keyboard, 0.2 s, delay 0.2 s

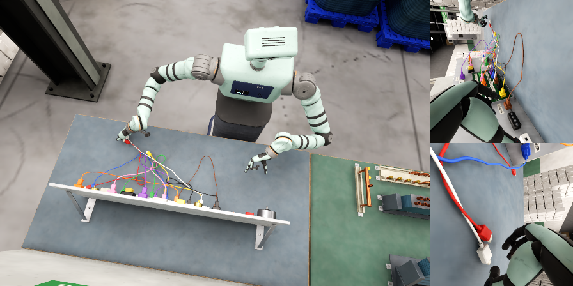R -436 1265 518, -31 86 39, -78 1 -63, 19, tips 13 17 90, 14 62 91, 5 36 63. L 271 1128 279, -4 71 -71, 100 0 -6, 61, tips 13 10 103, 13 -89 104, 5 -37 62. Base. Camera 1290, 6 93 35, 100 -6 0

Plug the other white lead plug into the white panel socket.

R> d4 f6 s6 L> x1
